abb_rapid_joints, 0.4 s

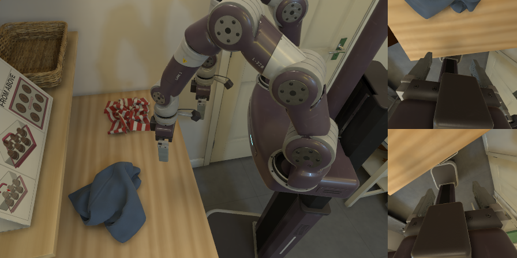R joints -5 15 29 128 0 8 5, 309 -166 1093, 0 0 -100, 0 -100 0, 94. L joints -21 29 20 104 0 27 21, 410 53 1103, 0 0 -100, 0 -100 0, 94. Torso joints 913. Base. Camera 322 598 1755, 1 -70 -72, -99 -8 7
T_ROB_R: MoveAbsJ [-5.4,14.6,29.3,127.8,0.1,8.3,5.3], vmax, fine, tool0;
T_ROB_R: g_MoveTo 94.0;
T_ROB_L: MoveAbsJ [-21.2,29.3,19.8,103.9,0.0,27.1,21.2], vmax, fine, tool0;
T_ROB_L: g_MoveTo 94.0;
Set_torso [912.9];
Set_base [0.0,0.0,0.0];

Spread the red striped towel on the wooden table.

T_ROB_R: MoveAbsJ [-4.6,14.8,29.3,127.6,1.1,8.4,3.5], vmax, fine, tool0;
T_ROB_L: MoveAbsJ [-21.6,29.7,19.6,103.3,-0.3,27.5,21.9], vmax, fine, tool0;
Set_base [13.8,-35.5,2.0];
